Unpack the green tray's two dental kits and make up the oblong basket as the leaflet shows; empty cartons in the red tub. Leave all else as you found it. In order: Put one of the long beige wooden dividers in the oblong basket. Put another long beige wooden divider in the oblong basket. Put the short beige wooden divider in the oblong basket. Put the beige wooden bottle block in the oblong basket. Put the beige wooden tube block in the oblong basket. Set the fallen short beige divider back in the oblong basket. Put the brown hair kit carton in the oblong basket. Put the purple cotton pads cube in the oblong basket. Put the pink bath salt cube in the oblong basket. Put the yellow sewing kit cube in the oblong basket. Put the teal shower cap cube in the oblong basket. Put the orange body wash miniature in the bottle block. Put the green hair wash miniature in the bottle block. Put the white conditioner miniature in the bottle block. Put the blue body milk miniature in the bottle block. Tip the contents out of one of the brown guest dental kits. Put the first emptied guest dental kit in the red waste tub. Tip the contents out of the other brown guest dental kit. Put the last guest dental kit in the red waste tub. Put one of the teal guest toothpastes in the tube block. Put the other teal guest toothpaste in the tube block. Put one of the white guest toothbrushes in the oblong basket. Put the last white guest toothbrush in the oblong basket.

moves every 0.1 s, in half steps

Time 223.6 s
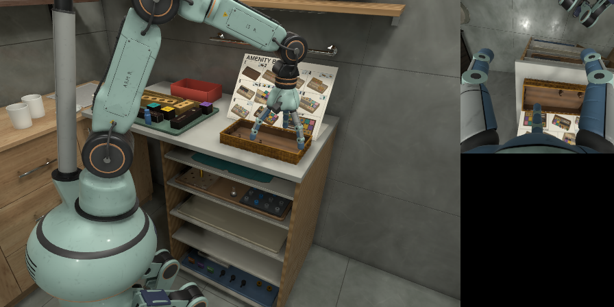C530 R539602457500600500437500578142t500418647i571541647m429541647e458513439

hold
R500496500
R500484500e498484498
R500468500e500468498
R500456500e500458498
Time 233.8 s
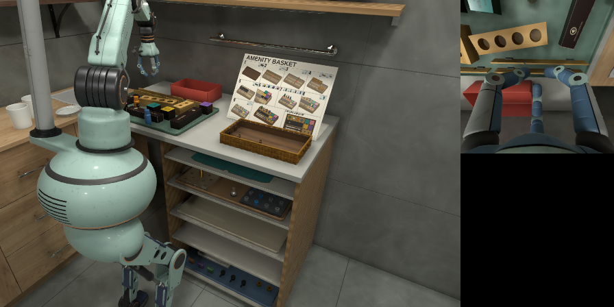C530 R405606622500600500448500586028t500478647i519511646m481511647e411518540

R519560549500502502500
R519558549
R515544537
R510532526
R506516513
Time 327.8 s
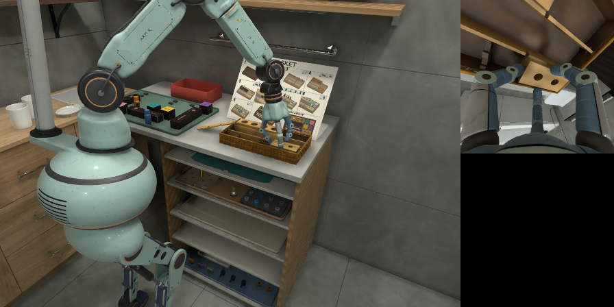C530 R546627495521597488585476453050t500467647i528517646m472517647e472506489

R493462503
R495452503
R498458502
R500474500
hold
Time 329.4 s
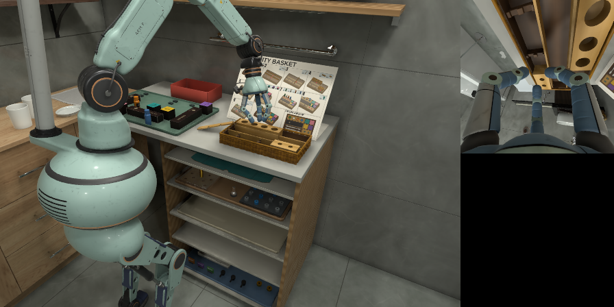C530 R526612513516592464592500539030t500476646i519511646m480512646e458500500

R434504561463426543500t500505499i495497498m506497498
R434506561465426547500
R436510561464428549500
R434516561466430554500t500496502i505503503m496502503
R434520561467434558500t500496502i506503503
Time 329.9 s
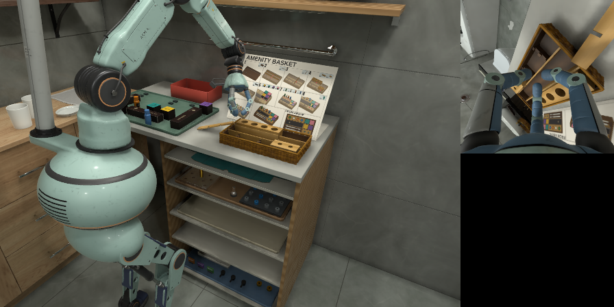C530 R507614529510581442535551578021t500480645i515509644m484509645e455509516

R437518559469436560500m496502502
R437518559470438564500
R437522557472442565500
R440534554475448563500
R449546547477458557500
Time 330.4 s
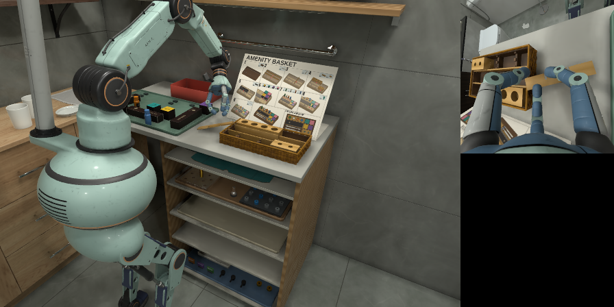C530 R490620544504566425457568559030t500477647i520511647m480511647e452525532

R467550530486472538500
R486544514493488517500
R495526503499496506500
hold
hold
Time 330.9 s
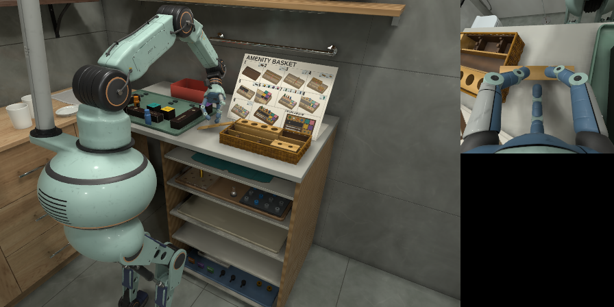C530 R485628549502562421437562547030t500477647i520511647m480511647e452535538

R500500500500500500500
hold
hold
R502506498
R505514497
R505518495
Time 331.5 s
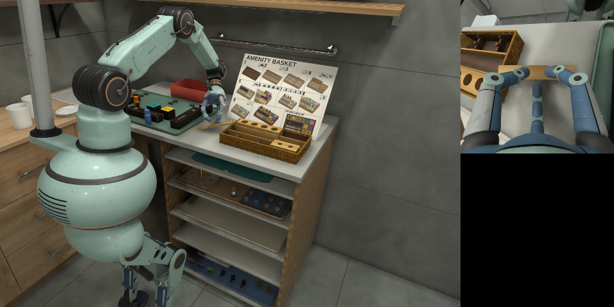C530 R486630548502561421437562547030t500477647i520511647m480511647e452536539

R505518495
R503514492
R501510490
R498504488
R498500488
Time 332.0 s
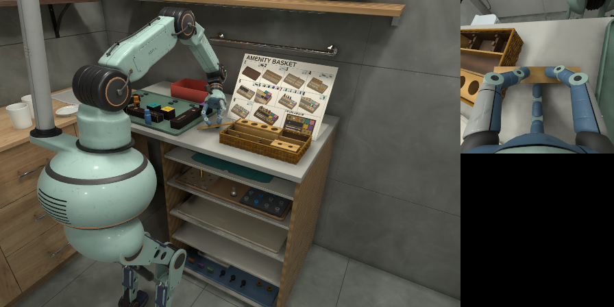C530 R486633546502561421437562547030t500477647i520511647m480511647e453537539

R498498488
R498500488
R498500490
R497500492
hold
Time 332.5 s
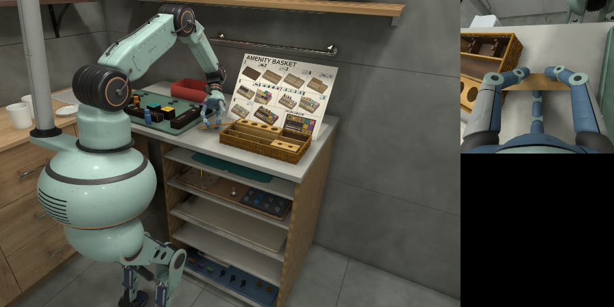C530 R486633543502562421437562547030t500477647i520511647m480511647e453535537

R500500500500500502500
R500500500
hold
hold
R498496500
R498492502500500498500
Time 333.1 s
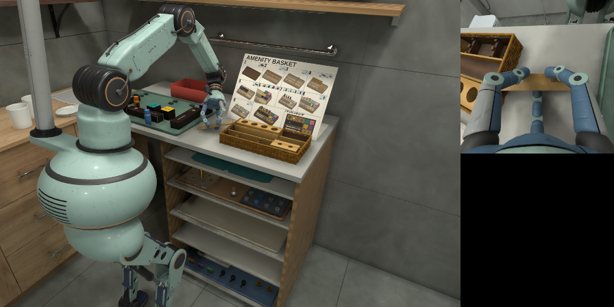C530 R485633543502561421437562547030t500477647i520511647m480511647e453534537

R498492502
R498492502
R498492502
R498492502
hold
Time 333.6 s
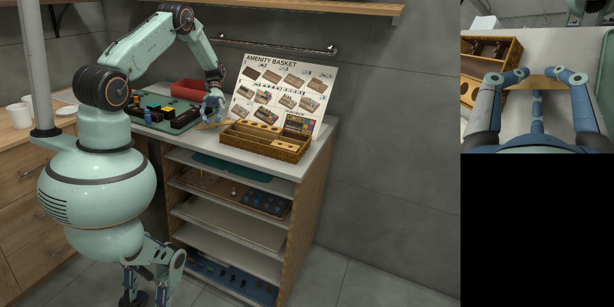C530 R485631543502562421437562547030t500477647i520511647m480511647e452533537

hold
hold
R500500500t500505500i495498500m504498500
hold
Rt500505500i495497500m504497500
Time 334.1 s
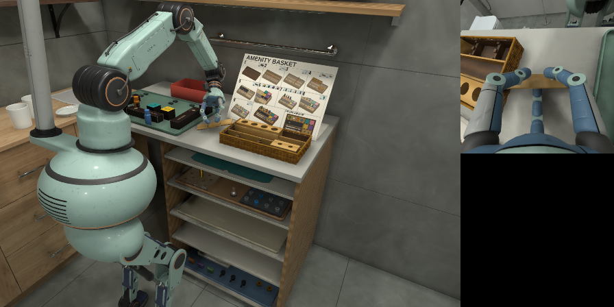C530 R485630543502562421437562547023t500481647i517510647m482510647e452533537

Rt500505500i495497500m504497500
Rt500505500i495497500m504497500
Rt500505500i495497500m505498500
Rt500505500i495497500m505498500
Rt500505500i495497500m505497500
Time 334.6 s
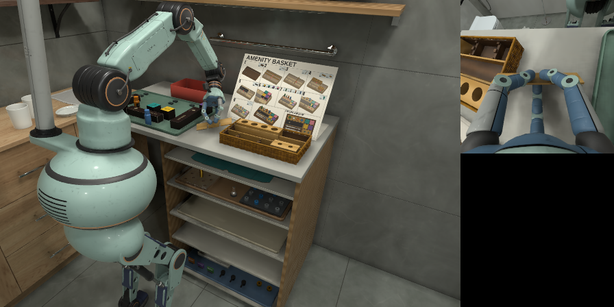C530 R485630543502562421437562547009t500488647i510506647m488507647e452533537

Rt500505500i495497500m505497500
Rt500501500i496498499m502499499
Rt500503498i495498497m507496496
Rt500506496i491496494m511493493
hold
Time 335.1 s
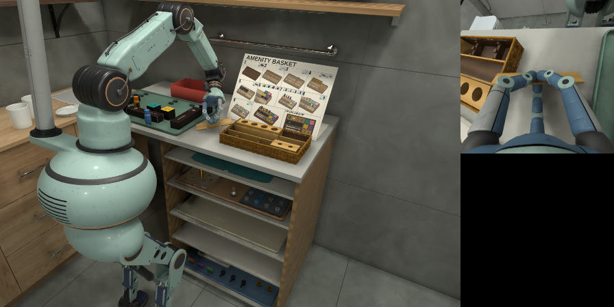C530 R485630543502562421437562547002t500492646i507503647m490506647e452533537

Rt500506497
hold
Ri492498496
hold
R500494500t500509496i488496494m515491491
R500486500t500510495i487495493m516490490
R500476500i487495492
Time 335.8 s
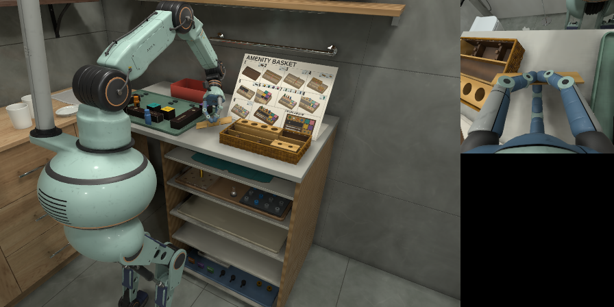C530 R485628543502562421437562547001t500493646i506503646m490506647e452532537

R500466500
R500462500
R500464500
R500474500
R500488500
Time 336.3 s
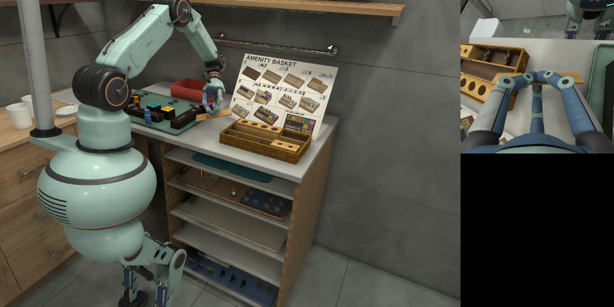C530 R485620543502562421437562547001t500493646i506503646m490505647e451526534

hold
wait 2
Rt499509495i487496493
hold
hold
R520494489508510489500i487493492m515491491
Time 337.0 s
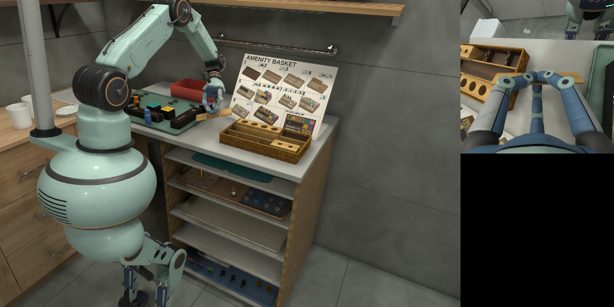C530 R485620543502562421437562547001t500493646i506503646m490506647e451526534

R542486476518522474500
R564480463528536460500
R582474453536548451500
R593470445542556448500
R597472444544562450500
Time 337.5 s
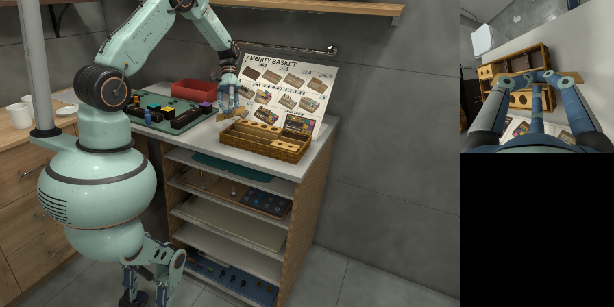C530 R501616535503578437477562575001t500493646i506503646m490506647e456512519

R597482444545566454500
R600496442545570458500
R597510444543572466500
R597522444545574472500
R593526447543570480500
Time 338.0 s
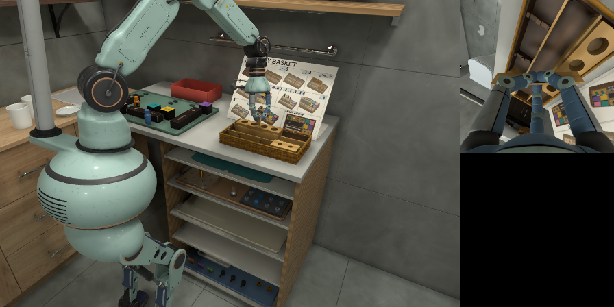C530 R530616518506597475558517580001t500493646i506503646m490505647e464505501

R582528451541564486500
R560524464530548490500
R540520476521532495500
R520512489510516498500
hold
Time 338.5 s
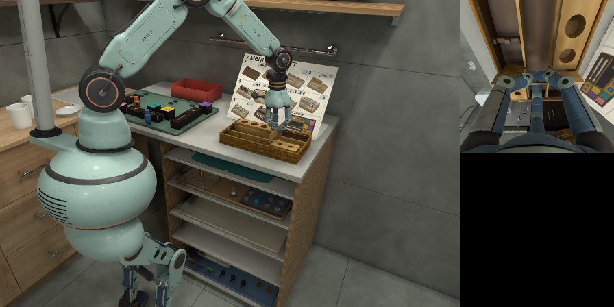C530 R545621510508600497586495551001t500493646i506503646m490505647e473508492

R500500502
hold
hold
hold
R498514502502502500500
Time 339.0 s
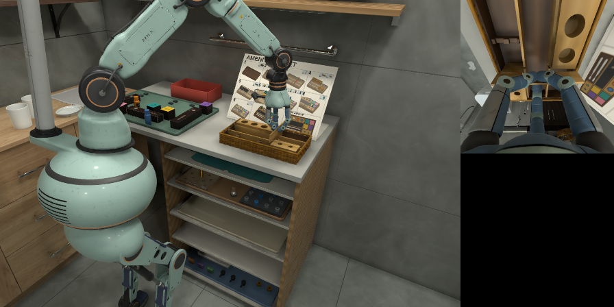C530 R545621510508600497586495551001t500493646i506503646m490505647e473508492

R497524504502504498500
R500516502
hold
R498500500
hold
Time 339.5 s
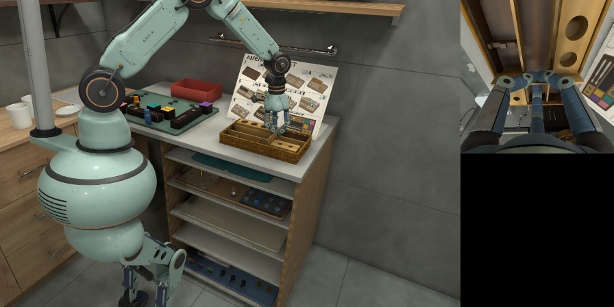C530 R545624511509600498586494550001t500493646i506503646m490505647e474509492

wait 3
R500502500
R502506500498500500500
R502506500
R502504500
R500504500
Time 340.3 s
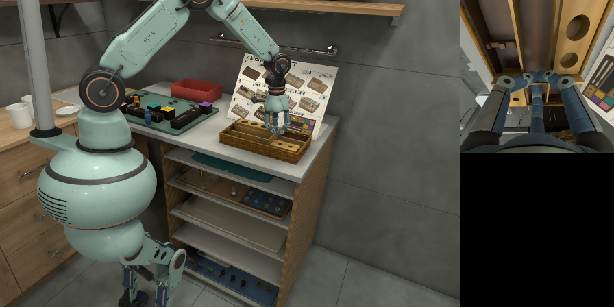C530 R545626511509600497586494550001t500493646i506503646m490505647e474510493

R498504498
R494502499
hold
R500502500
hold
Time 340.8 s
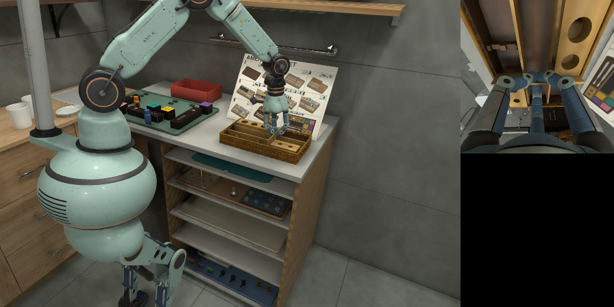C530 R545626511509600497586494550001t500493646i506503646m490505647e474510493

R502504500
R500506500
R500508500
R500510500
R500510500
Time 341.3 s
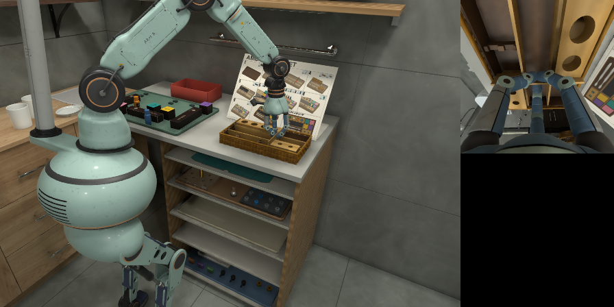C530 R545628511509600497586494550001t500493646i506503646m490505647e475511493

R500508500
R502506498
R502504498500496500500
R500502500500492500500
R498500502
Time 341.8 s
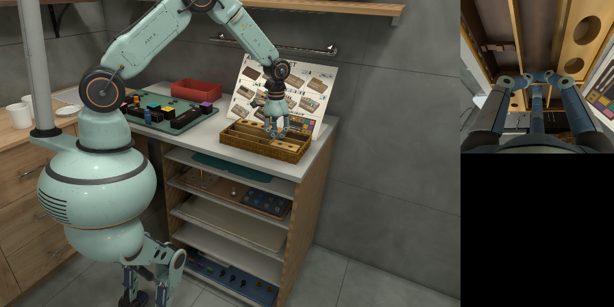C530 R545630510509600497585494553001t500493646i506503646m490505647e476512493

R497500504500504500500
R498502502500510500500
R500502500500510500500
R502502498
R502502498500498500500
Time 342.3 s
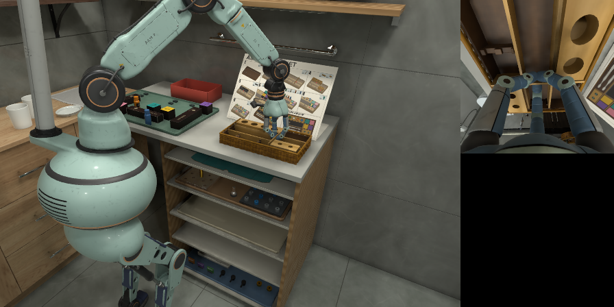C530 R545630511508600497588494548001t500493646i506503646m490505647e476512493

R500502498500494500500
R500502500
R500502502
R500504502
R500504500
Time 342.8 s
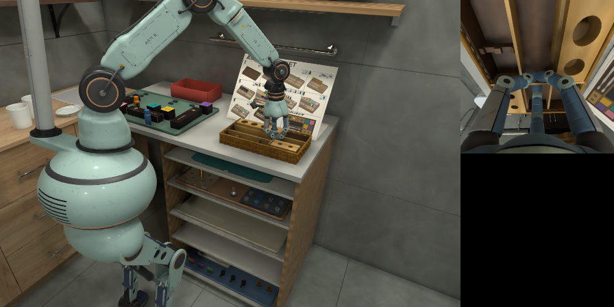C530 R545630511509600497586494550001t500493646i506503646m490505647e476512494

hold
hold
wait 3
Rt500505498i493497496m508495496
Rt500499500i499500500m501500500
Rt500498500i502501500m498501500
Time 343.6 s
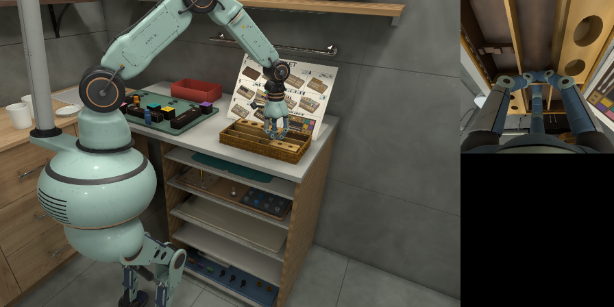C530 R545631511509600497586494550003t500491646i507503647m489506648e476512494

Rt500496500i504502500m497502500
Rt500495500i506504500m496502499
Ri507505500m497502499
Rt500497500i506505500m500500499
Ri506505501
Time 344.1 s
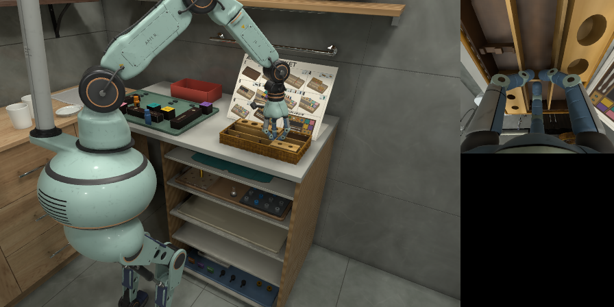C530 R545631510509600497586494550013t500486646i511505645m486508647e476512493

Ri506506502
hold
Ri505505502
Ri505505502
Rt500498501i505505503
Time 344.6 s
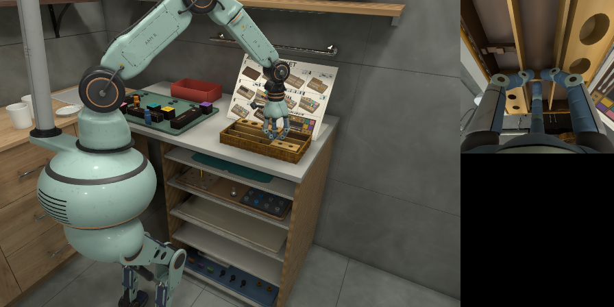C530 R545631510509600497586494550014t500486646i513507645m487508646e476512493

R500494502
R500482502
R500468502i503504502
R500458500i499499500
R500456500t500501500i497497499
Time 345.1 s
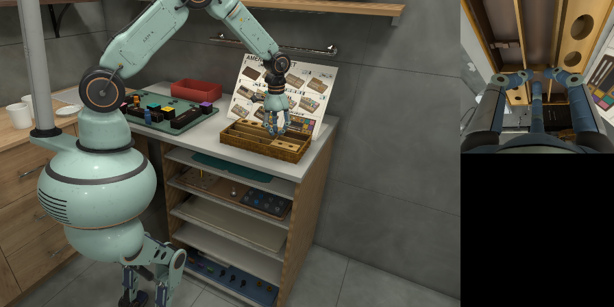C530 R545623511509600497586494550018t500484647i517511648m487508646e473509493

R502460500i496496498
R500472500
hold
R500498500
hold
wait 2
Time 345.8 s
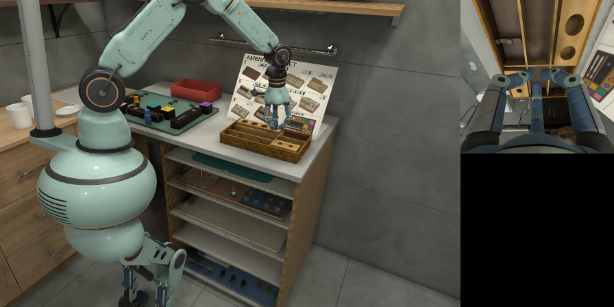C530 R545618511509600497586494550014t500485647i513508646m487508646e471507492

R484484510502504500500t500488500i510506500m490506500
R463470521502512500500t500478500i520512500m480512500
R434474537502520502500t500473500i527516500m473516500
R410486551502528502500t500478499i520512500m480512500
R396496561504534503500
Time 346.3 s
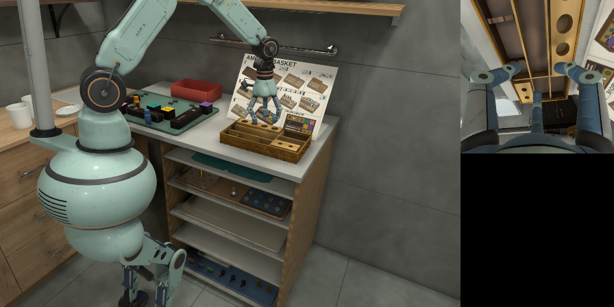C530 R534614517508600497592494540063t500461647i534520647m466520647e462500494

R394500563504534503500
R387500564503536505500t500498500
R389500565503536505500
R392504563503534505500
R389508565503534505500
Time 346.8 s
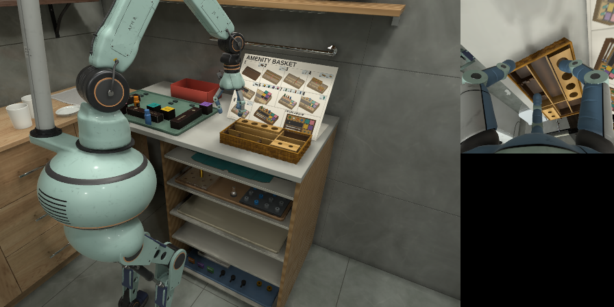C530 R501614536505600498600495504080t500452646i541524646m459524646e447493498

R391510565503534505500
R392512563503536505500
R394514561503534505500
R396514561501532504500
R409512555501530504500
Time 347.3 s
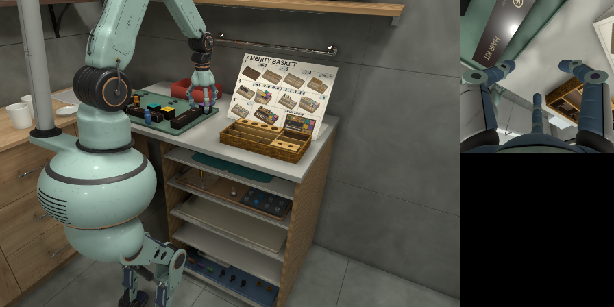C530 R471617553502600499596498472080t500452646i541524646m459524646e436492504

R420512547502526502500
R438508535502520502500
R456506526502514502500
R478502515502508502500
hold
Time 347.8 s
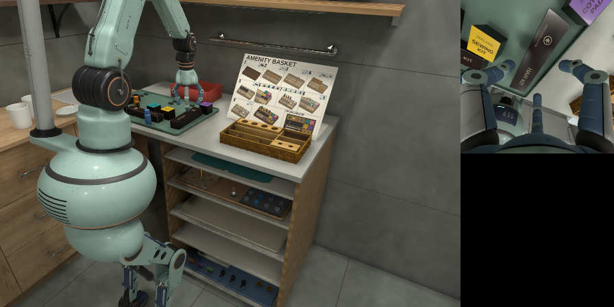C530 R456619562501600499590499456080t500452646i541524646m459524646e432493508

R500500500
hold
hold
R500518500
R500538500
